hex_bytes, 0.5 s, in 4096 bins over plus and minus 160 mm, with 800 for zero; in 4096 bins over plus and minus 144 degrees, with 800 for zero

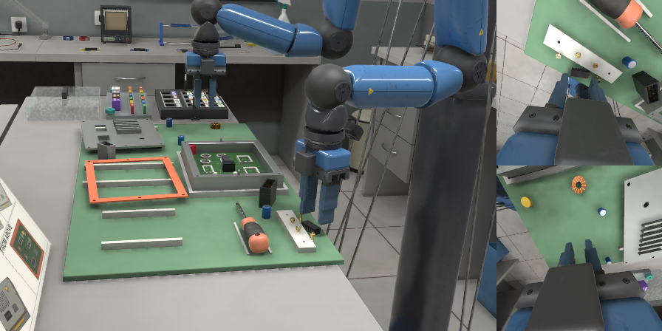R -91 374 1494, 0 100 0, -98 0 -20, 24. L 142 436 993, 0 100 0, -54 0 84, 41. Base. Camera 1342, 2 34 94, 100 -5 0

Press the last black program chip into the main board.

800800800800800800BF77F58018DF8008007FA8F7800800800
